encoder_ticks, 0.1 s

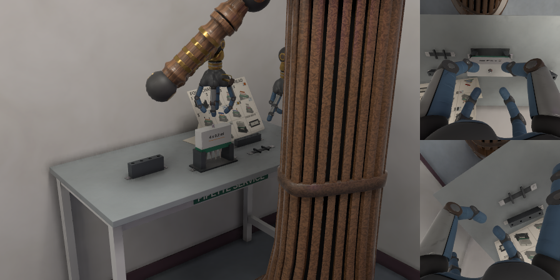R joints 41 13 -71 108 13 -112 -6, 533 -73 169, 0 0 -100, 77 64 0, 26, tips 0 -23 163, 146 0 157, 0 23 163, -146 0 158. L joints -87 -48 67 137 45 -106 25, 410 298 261, 1 0 -100, -93 36 -1, 75, tips 0 48 179, 47 0 179, 0 -46 179, -47 0 179. Torso joints 590. Base. Camera -1631 800 909, 91 -21 -35, -23 -97 -1
2518,2201,1244,3276,2200,778,1984,26,0,-23,163,146,0,157,0,23,163,-146,0,158,1059,1497,2805,3601,2560,846,2331,75,0,48,179,47,0,179,0,-46,179,-47,0,179,590,0,0,2048

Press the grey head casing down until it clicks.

2517,2201,1244,3275,2200,779,1984,26,0,-23,163,146,0,157,0,23,163,-146,0,158,1046,1482,2827,3655,2598,808,2377,79,0,50,179,50,0,179,0,-49,179,-50,0,179,591,0,0,2048
